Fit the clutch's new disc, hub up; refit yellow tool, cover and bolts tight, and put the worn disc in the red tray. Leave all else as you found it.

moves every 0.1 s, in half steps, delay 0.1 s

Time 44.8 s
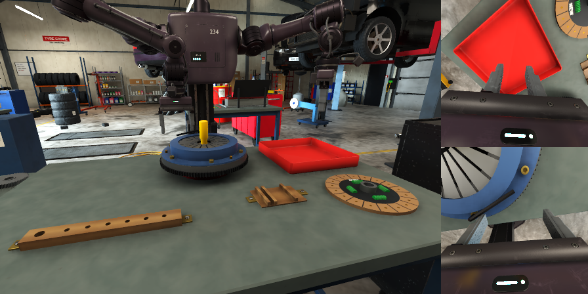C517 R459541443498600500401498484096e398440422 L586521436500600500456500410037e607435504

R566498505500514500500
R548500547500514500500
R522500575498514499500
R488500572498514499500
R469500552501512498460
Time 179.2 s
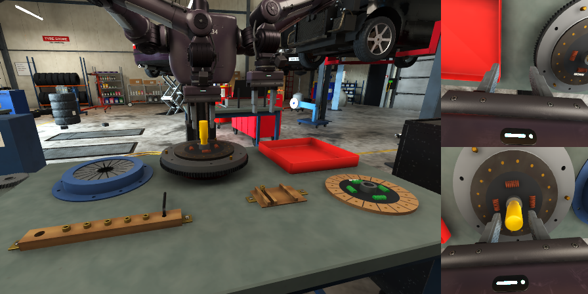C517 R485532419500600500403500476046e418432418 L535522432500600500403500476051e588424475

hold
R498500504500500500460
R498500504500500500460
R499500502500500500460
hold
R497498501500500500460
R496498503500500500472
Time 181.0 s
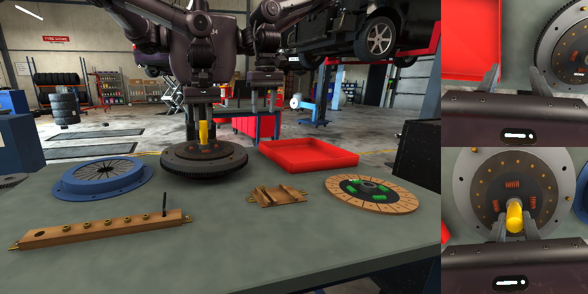C517 R485533419500600500403500476027e417432418 L535522432500600500403500476051e588424475

R497492501
R497482501
R496470503
R496460503
R496454503
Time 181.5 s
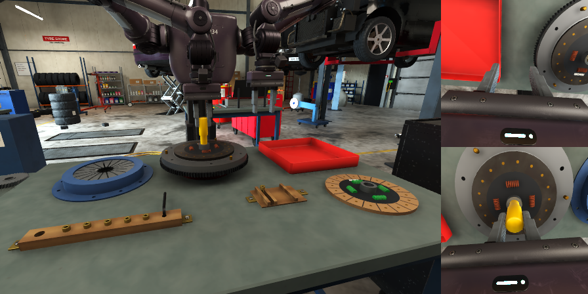C517 R484528419500600500403500477027e416429419 L535522432500600500403500476051e588424475

R495450502e492470512
R485448499
R466454493e465464521 L496500500
R428474483e433470528 L475502497
R394492476e409490532 L449506491
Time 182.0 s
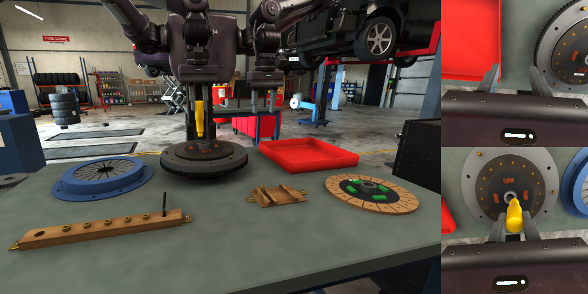C517 R481516418500600500403500477027e411422423 L535522432500600500403500476051e588424474

R380502474e399508536 L420512482
R378504473e401518541 L398516476
R381504472e407520546 L394518476
R386502474 L396518477
R409502481 L396518477
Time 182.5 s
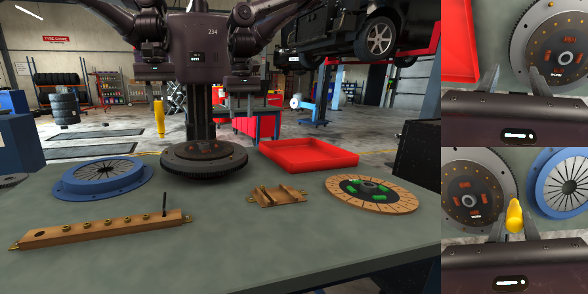C517 R449516410500600500403500477027e383424435 L513526426500600500403500476051e572425459

R437500488 L400520477
R469498494 L410534479
L424550483
L458552491e448532479
L490542497
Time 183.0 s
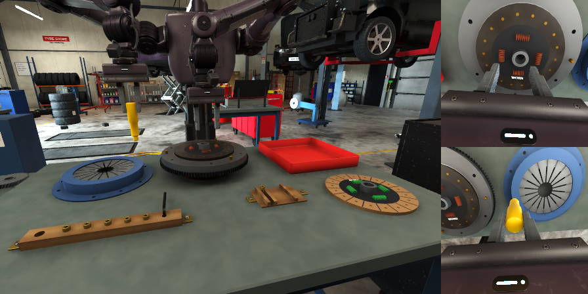C517 R434517407500600500403500476027e372428442 L486535419500600500403501476051e548433446

L504522502
L505506504
hold
hold
L501512503
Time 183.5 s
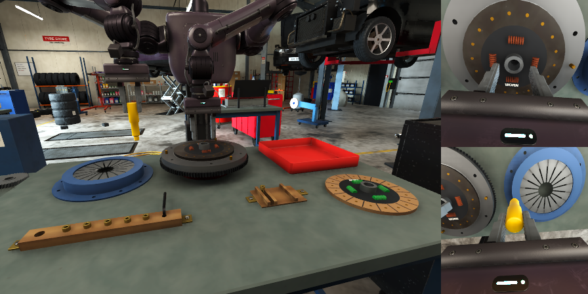C517 R434517407500600500403500476027e373428442 L484541419500600500403500476051e545436445

L504526502
L504526502
L503522504
L503514504
L501504503
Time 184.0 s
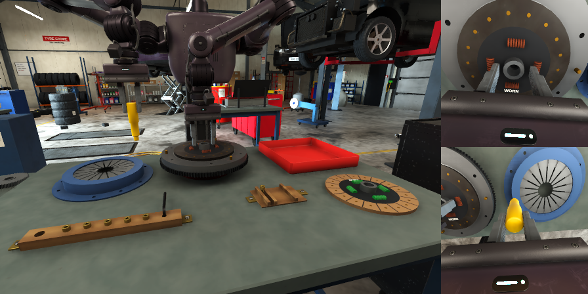C517 R434517407500600500403500477027e373428442 L485546419500600500403500476051e544440444

L501502503500500500460
L501502503500500500460
L501502503500500500460
hold
L504502502500500500460
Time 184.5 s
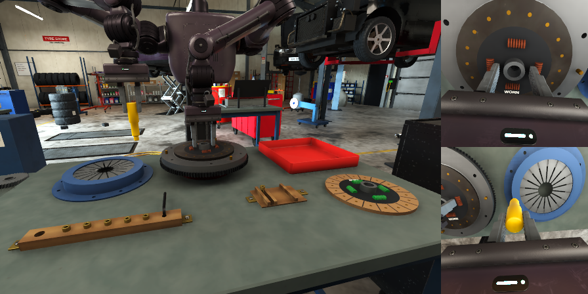C517 R434517407500600500403500477027e373428442 L484547419500600500403500477048e544440444

L501498503500500500464
hold
R501498503
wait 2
L501486503
L505472503
L535456510
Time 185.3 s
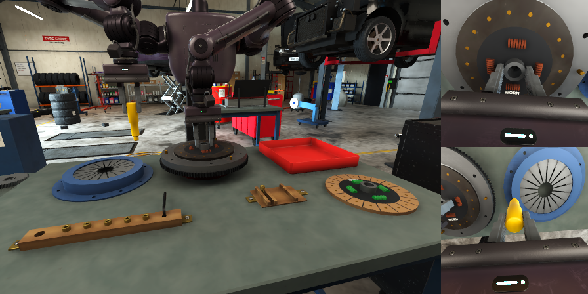C517 R434517407500600500403500477027e372428442 L485547419500600500403500477036e544440444

L570448520
L597462529e585468532
L609484532e588480538
L611496531e588488544
L610496530e582488550
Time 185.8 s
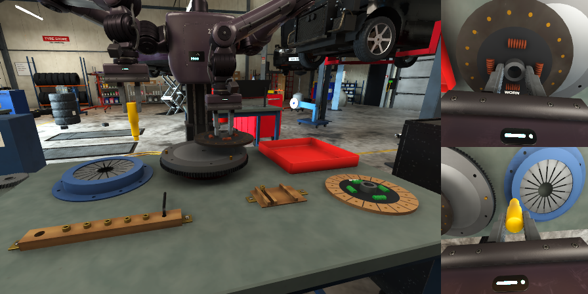C517 R434517407500600500403500476027e372428442 L504539424500600500403500476036e563433451

L610494530e579488558
L611496533e577490566
L611496533e578504573
L611494531e581526581
L611496531e578540588
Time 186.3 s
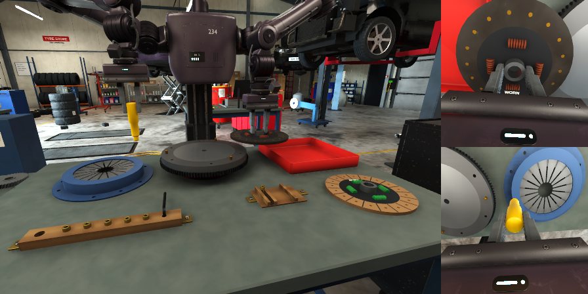C517 R434517407500600500403500477027e372428442 L535539432500600500403500477036e587431469

L611498533
L609496532
L606498529e540530588
L596516526e530540572
L577536524e520544552
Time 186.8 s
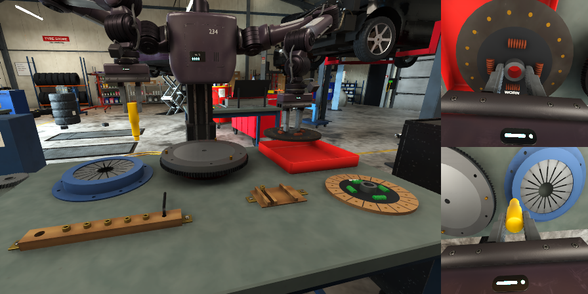C517 R435517407500600500403500477027e372428442 L566540440500600500403500477036e604440495

L544546514
L513542504
L498522499
hold
hold
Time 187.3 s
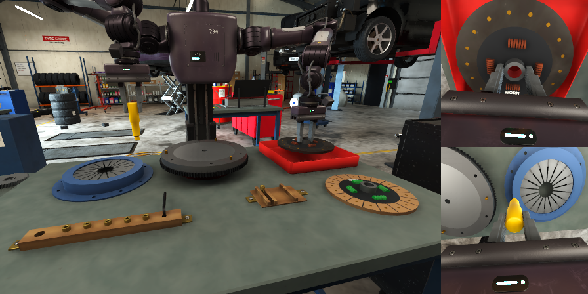C517 R435517406500600500403500477027e372428442 L577551443500600500403500476036e607448502

hold
hold
hold
L496494500
hold
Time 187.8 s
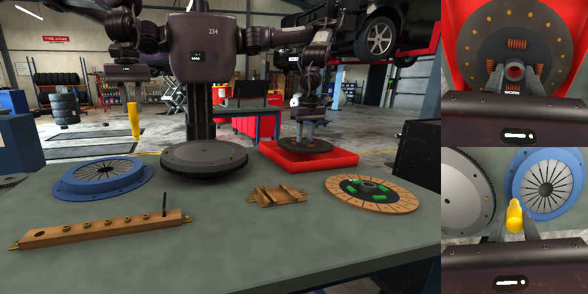C517 R435517407500600500403500477027e372428442 L577551443500600500403500476036e607448502

hold
hold
hold
L499510502500500500515
L499524502e501520494
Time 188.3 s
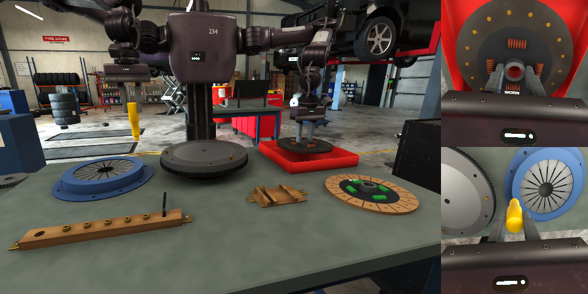C517 R435517407500600500403500477027e372428442 L576552443500600500403500476036e607448501

L498530504e501530494
L498532504e498520490
L498532504
L498528504
L499520502
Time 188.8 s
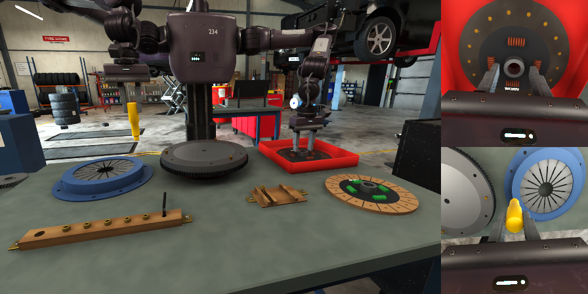C517 R434517407500600500403500477027e372428442 L576561443500600500403500476051e607453499

L499512502
L499506502
L501508503500500500492
hold
hold
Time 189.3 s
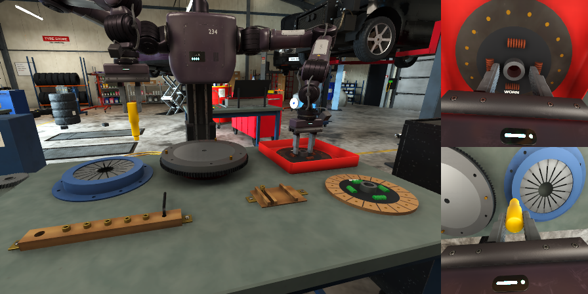C517 R434517407500600500403500476027e373428442 L576562443499600500403499477051e607454499

hold
hold
hold
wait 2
L502488505
L502468501
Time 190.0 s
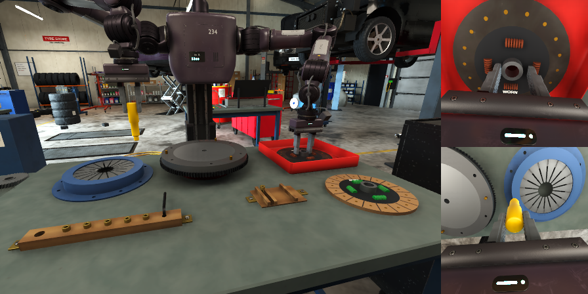C517 R434517407500600500403500477027e373428442 L576562443499600500403499477044e607454499

L507442477497498496500
L512432452495496496508
L517454426493494497500
L523482405493492497500e481488438
L529496394493492497500e475490428
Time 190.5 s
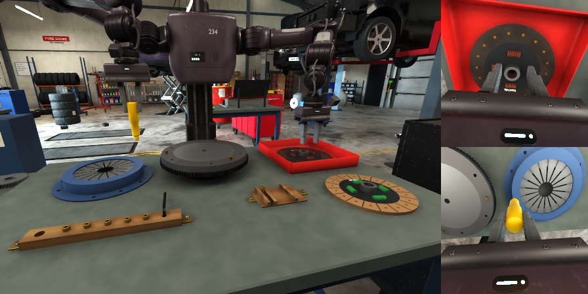C517 R434517407500600500403500477027e372428442 L579550433501600496403500474043e606450496

L529496392491492496500e467496425
L528496396491492496500
L527494398488492497500
L526494399488492497500
L527496398488494497500
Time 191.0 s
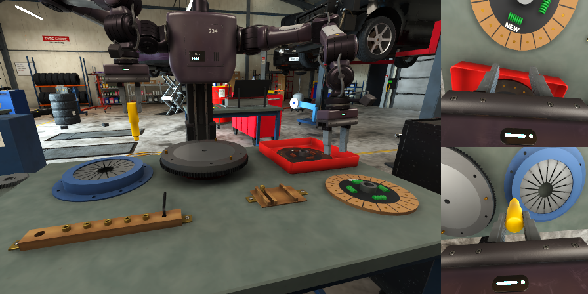C517 R434517407500600500403500477027e372428442 L588549400505599488406501465051e595450474

L528498396488494497500
L526506404491492496500
L516520439495494497500
L508532475496498498500
L504522497
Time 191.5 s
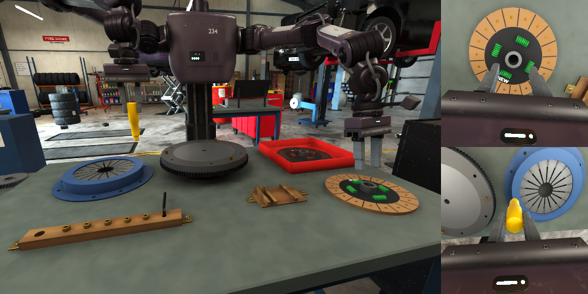C517 R434517406500600500403500477027e372428442 L593551377508598482408500460051e582456460

L502506505
hold
hold
hold
hold
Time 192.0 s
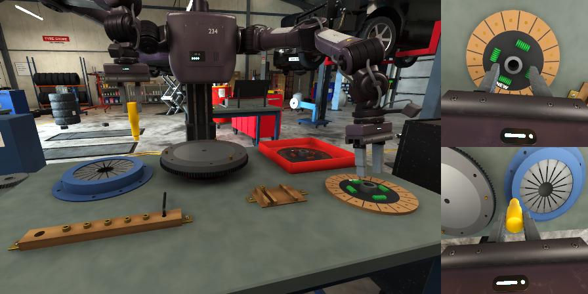C517 R434517407500600500403500477027e372428442 L594554376509598481408500460051e580458459

L499498506
hold
hold
hold
hold
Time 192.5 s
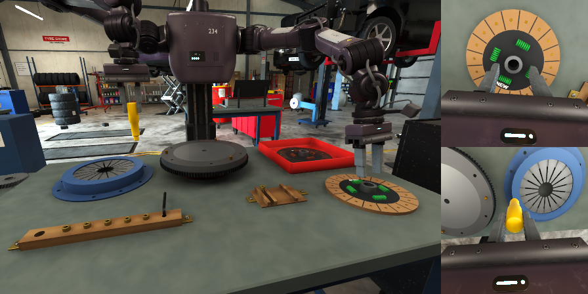C517 R434517407500600500403500477027e372428442 L594554376509598481408500460051e581458459

L502514501
L504530500
L504536502
L501530503
L500520504
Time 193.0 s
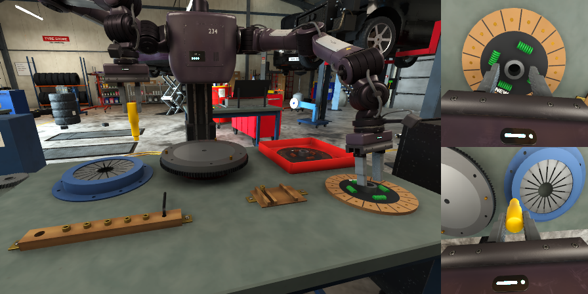C517 R434517407500600500403500477027e372428442 L595561375509598481408500460051e578461457

L497508505
L499502506
hold
L500500504500500500460
L500500504500500500460
L500500504500500500460
hold
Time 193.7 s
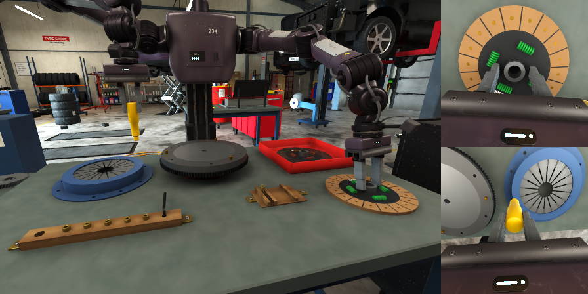C517 R434517407500600500403500477027e372428442 L595563375508598481408500460051e577463457

L498500504500500500460
L500498504500500500490
L500498504500500500490
L500498504500500500490
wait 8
L499486506
L499468506
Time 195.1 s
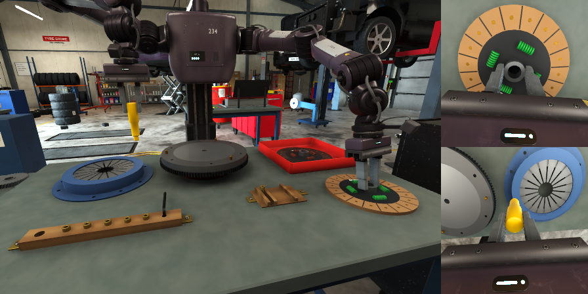C517 R434517407500600500403500477027e372428442 L595563376508598481408500460036e577463457

L490430506
L471404515498502499500
L438410528498506499500e534440525
L410440539499508502500e525456523
L398462542500510500500
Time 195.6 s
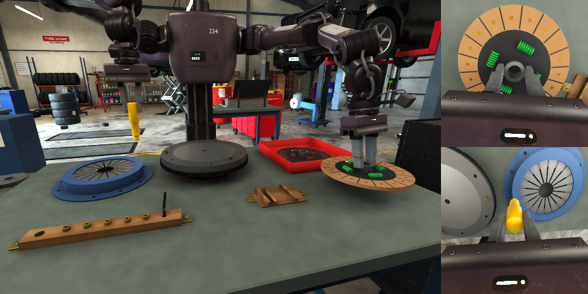C517 R435517407500600500403500477027e372429442 L586546380508598481407500463036e587450464

L397470539500510500500
L396476541499510502500
L396476541499510502500
L395476543500510500500
L393480542500510500500
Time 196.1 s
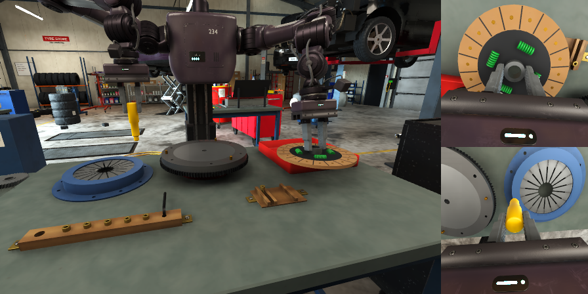C517 R435517406500600500403500477027e372428442 L557540391506598480404500471036e588447465

L393488542502512501500e473496474
L395494543502514501500e469494472
L395496543500514500500e465498470
L397496544500514500500e462502468
L397494544499514502500e453504464
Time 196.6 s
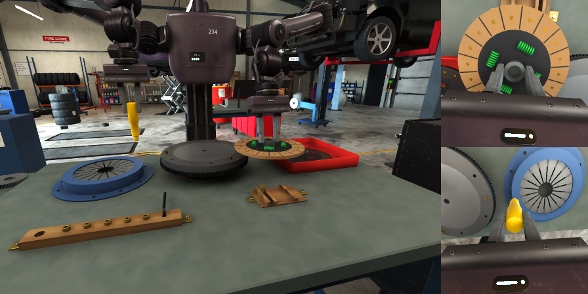C517 R434517407500600500403500477027e372429442 L531539401504598480402501482036e581446460

L397494544499514502500e448502464
L397496544500514500500
L397496544500514500500
L397496544499514502500
L402498542499512502500e423496470
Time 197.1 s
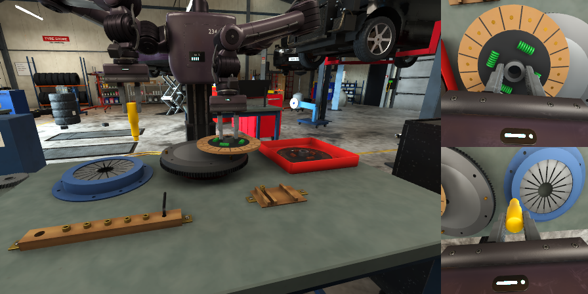C517 R434517407500600500403500477027e372428442 L499539413501598479400500496036e562448448

L429500533500510500500e431482478
L457502520e457486488
L484500510499502502500e480498495
Le498504499
hold
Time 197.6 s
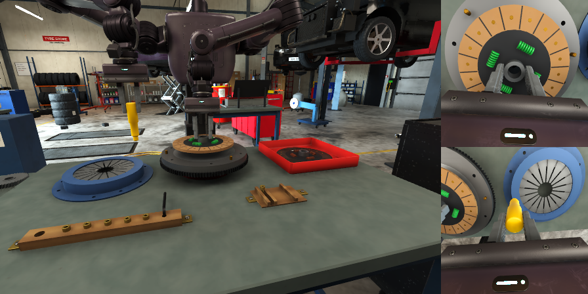C517 R434517407500600500403500477027e373428442 L484541419500598479400500502036e552446445

hold
hold
L498494504
hold
L501496503
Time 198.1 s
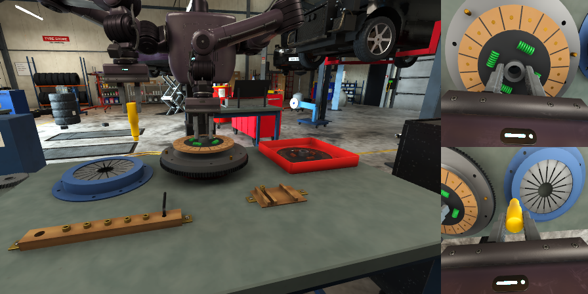C517 R434517407500600500403500477027e372428442 L484541419499598479400500502036e552446445

hold
L501494503
hold
hold
L501502503
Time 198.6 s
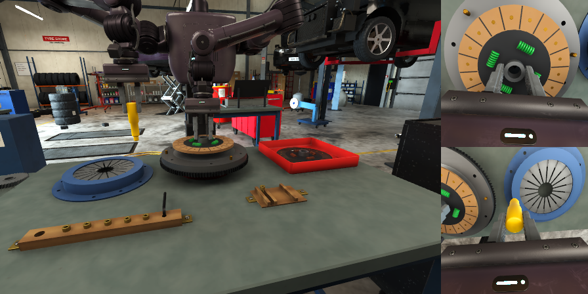C517 R434517407500600500403500477027e372428442 L484541419499598479400500502036e552446445

L503512504
L503516504
L504514502
L501508503
L501508503498500499510
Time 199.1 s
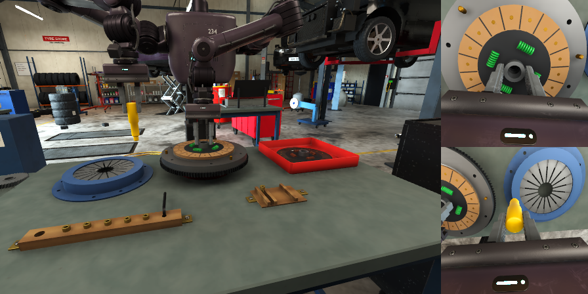C517 R434517406500600500403500477027e372428442 L485546418499598479400500502036e552449444

L501502503498500499507
L503500504500500500500
hold
hold
hold
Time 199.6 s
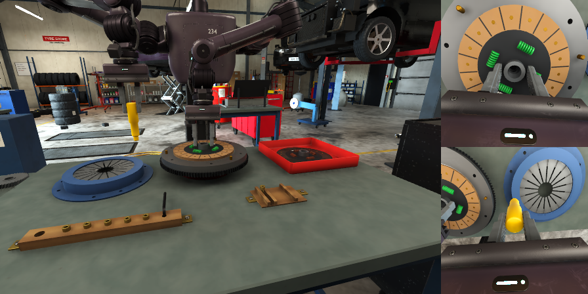C517 R434517407500600500403500477027e372428442 L484547418499598479400500502043e551450444

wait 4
L504498502
hold
L503498504
hold
hold
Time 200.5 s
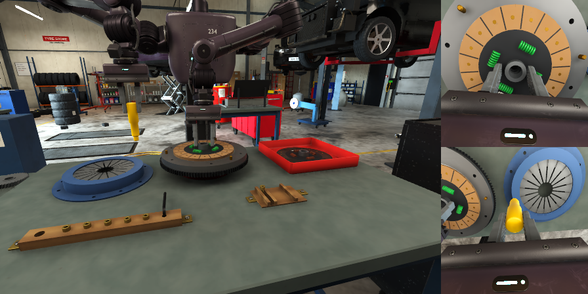C517 R434517407500600500403500477027e372428442 L485547419500598479400500502043e552450444

L501478503
L505454504e503470504
L523430509502496501500e525450512
R506496505 L549416514506492501500e546430524
R529498509 L581434521510488503500e567440536
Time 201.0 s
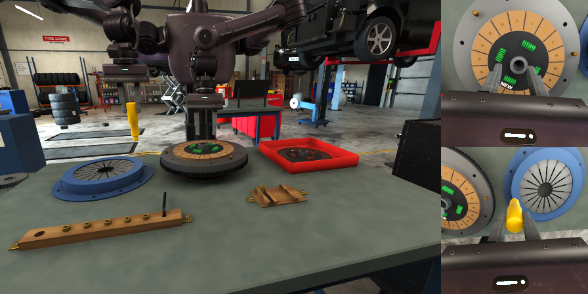C517 R434517407500600500403500477027e372429442 L488535419499598480400500500043e555443446

R555498515 L604462528513486502500e581450548
R587498522 L616474531514484502500e588464557
R611498528 L616474531514482502500e585480563
R618500532 L616476531515482501500e579488567
R618500532 L610476530513484500500e562472570
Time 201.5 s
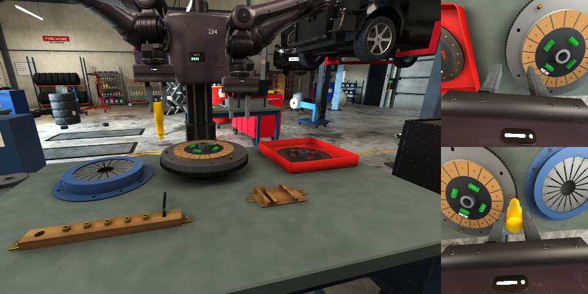C517 R459517412499600500403499476027e392422430 L521524427500600494401499484043e582430464

R615500533 L585480525512488499500e544476556
R609502532 L558484517507490499500e528492538
R578508522 L531492510
R543514512
R515510505 L497500501501500498500
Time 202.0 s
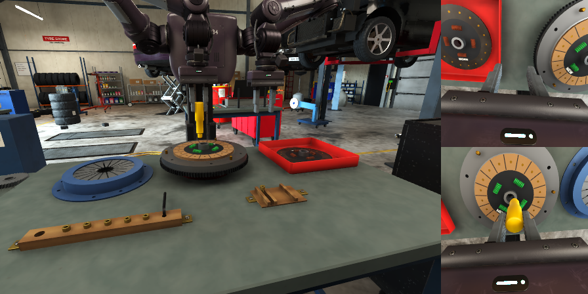C517 R483519419499600500403499476027e413421423 L535521431500600499403499476043e590426475

hold
hold
L498498504500500500500
R501500503
R501510503
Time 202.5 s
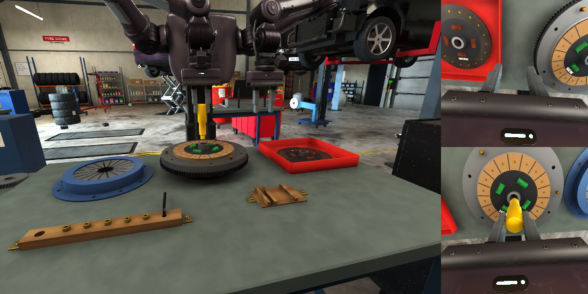C517 R484520419500600500403500477027e415422422 L535521431500600500403500476043e589426474

R499522502
R497526501
R497526501 L497498501
R499522502
R501518503
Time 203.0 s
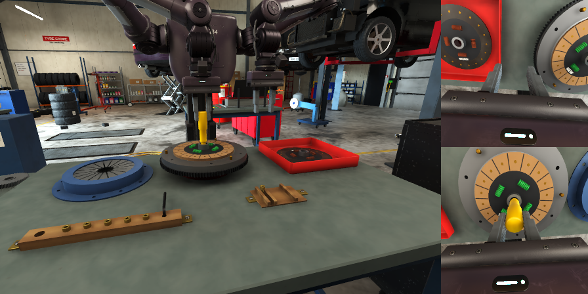C517 R484526419500600500403500477027e417425421 L535521431500600500403500476043e589426474

R501516503
R499514502e506504496
R499514502e508504497
R499514502e506508496
R499514502e506510496
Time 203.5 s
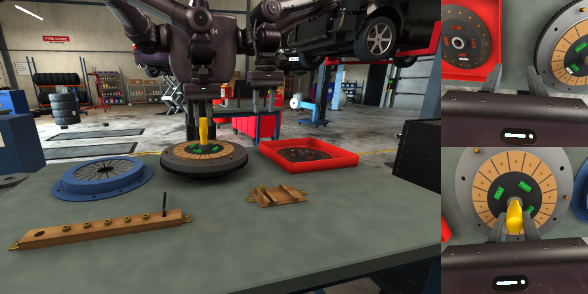C517 R485531419500600500403500477027e418427420 L535521431500600500403500476043e589426474

R499512502e502506496
hold
hold
R499500502
hold
R499500502500500500520
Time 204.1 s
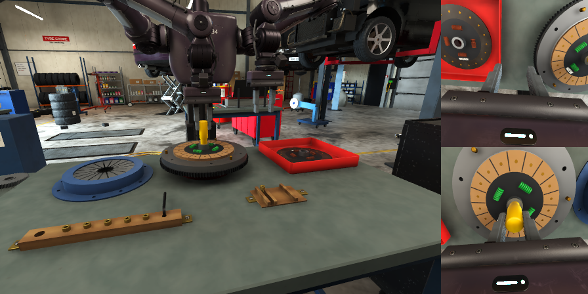C517 R485533419500600500403500476027e419429419 L535521431500600500403500476043e589426474

hold
hold
hold
hold
hold
R496496503
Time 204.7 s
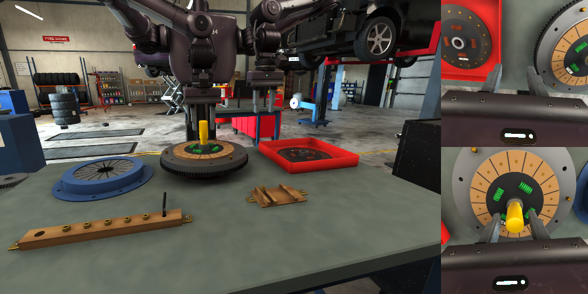C517 R485533419499600500403499476047e419429419 L535521431500600500403500476043e589426474

R496484503
R499468502
R499458502
R499454502
R498462504
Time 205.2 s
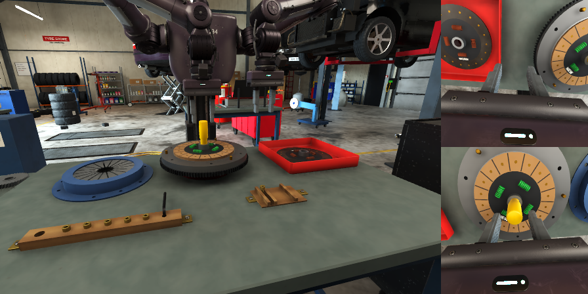C517 R485526419500600500403500477047e418426420 L535521431500600500403500476043e589426474

R499474502
R499486502
hold
hold
R497500501
hold
